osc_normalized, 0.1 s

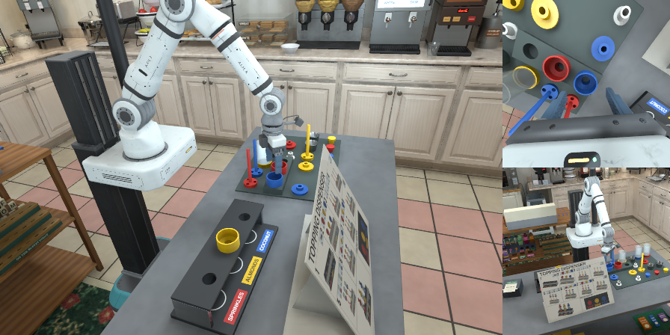R 538 56 116, 0 0 -100, 60 -80 -1, 74. Base. Camera 799 -819 690, -31 78 -54, 94 33 -6

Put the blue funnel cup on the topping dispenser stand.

[0.001, 0.006, -0.025, 0.000, 0.000, 0.000, -0.35, 0.000, 0.000, 0.000]
